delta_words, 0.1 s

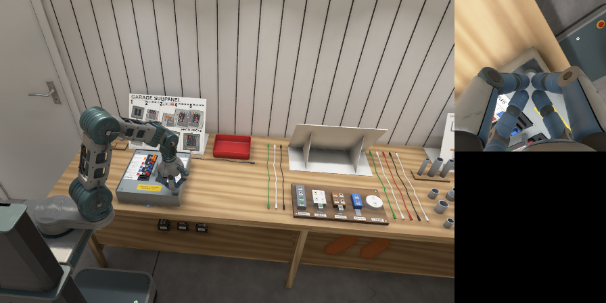R -230 1024 971, -1 100 0, -100 -1 -10, 12, tips 0 -15 157, 16 0 157, 0 16 157, -16 0 157. Base. Camera 1939, 1 65 76, 100 -1 0

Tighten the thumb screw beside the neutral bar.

R right 1 near 2 ccw 4 open 2t500498500i501500501m500500501r500500501 B500500500
